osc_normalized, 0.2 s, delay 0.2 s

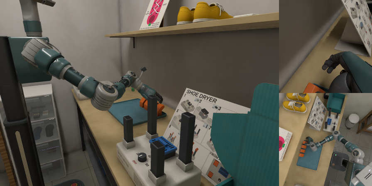R 673 -189 140, 67 17 -72, 15 -98 -10, 52, tips 15 13 124, 24 80 125, 6 80 125, -10 40 66, -21 39 59. Base. Camera 93 -1032 497, 45 84 -30, 88 -48 -1

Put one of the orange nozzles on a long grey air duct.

[0.032, 0.025, -0.028, 0.007, -0.001, 0.000, -0.08, 0.000, 0.000, 0.000, 0.000, 0.000, 0.000, 0.000, 0.000, 0.000, 0.000, 0.000, 0.000, 0.000, 0.000, 0.000, 0.000, 0.000, 0.000]
